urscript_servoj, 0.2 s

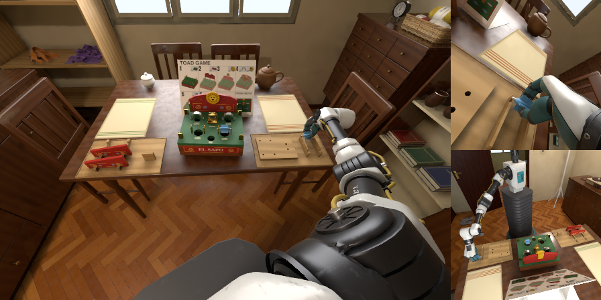R joints 21 56 48 58 -46 -9, 411 -731 54, 1 0 -100, 89 -45 1, 11, tips 15 33 124, 23 62 125, 6 58 125, -9 40 59, -21 39 53. Torso joints 347. Base. Head -30 48. Camera 76 -46 684, 55 -33 -77, -50 -87 1
servoj([0.3626, 0.9753, 0.8411, 1.0084, -0.8032, -0.1646])
rq_move(225)
set_thumb([0.015, 0.033, 0.124])
set_index([0.023, 0.062, 0.125])
set_middle([0.006, 0.058, 0.125])
set_ring([-0.009, 0.040, 0.059])
set_little([-0.021, 0.039, 0.053])
set_torso([0.347])
set_base([0.000, 0.000, 0.0000])
set_head([-0.5234, 0.8402])

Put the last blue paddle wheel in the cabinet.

servoj([0.2548, 1.0544, 1.0132, 1.0242, -0.8448, -0.0124])
rq_move(255)
set_thumb([0.016, 0.046, 0.121])
set_index([0.023, 0.058, 0.124])
set_middle([0.006, 0.052, 0.123])
set_ring([-0.010, 0.040, 0.058])
set_little([-0.021, 0.040, 0.052])
set_base([0.000, 0.000, 0.0001])
set_head([-0.5213, 0.8402])
